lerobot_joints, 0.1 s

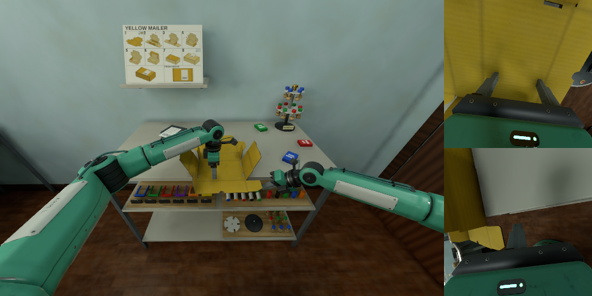R joints 70 61 -85 111 89 -39 49, 585 -191 775, 32 62 -72, 3 -77 -64, 0. L joints 79 16 -77 78 78 -97 -28, 656 34 815, 0 0 -100, -100 -4 0, 84. Torso joints 492. Base. Head 0 35. Camera 142 -2 1300, 82 0 -57, 0 -100 0
{"right_j1.pos": 70.4, "right_j2.pos": 60.9, "right_j3.pos": -85.1, "right_j4.pos": 111.4, "right_j5.pos": 89.0, "right_j6.pos": -39.4, "right_j7.pos": 49.5, "right_grip.pos": 0, "left_j1.pos": 79.0, "left_j2.pos": 16.4, "left_j3.pos": -77.0, "left_j4.pos": 78.4, "left_j5.pos": 77.5, "left_j6.pos": -97.3, "left_j7.pos": -27.7, "left_grip.pos": 76, "t1.pos": 491.8, "forward.pos": 0.0, "left.pos": 0.0, "turn_left.pos": 0.0, "pan.pos": -0.1, "tilt.pos": 34.9}

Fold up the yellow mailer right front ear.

{"right_j1.pos": 70.7, "right_j2.pos": 58.9, "right_j3.pos": -85.2, "right_j4.pos": 112.1, "right_j5.pos": 86.0, "right_j6.pos": -39.8, "right_j7.pos": 53.5, "right_grip.pos": 0, "left_j1.pos": 78.4, "left_j2.pos": 16.2, "left_j3.pos": -77.2, "left_j4.pos": 77.9, "left_j5.pos": 77.8, "left_j6.pos": -97.0, "left_j7.pos": -28.1, "left_grip.pos": 77, "t1.pos": 491.4, "forward.pos": 0.1, "left.pos": -0.1, "turn_left.pos": 0.0, "pan.pos": -0.2, "tilt.pos": 35.0}
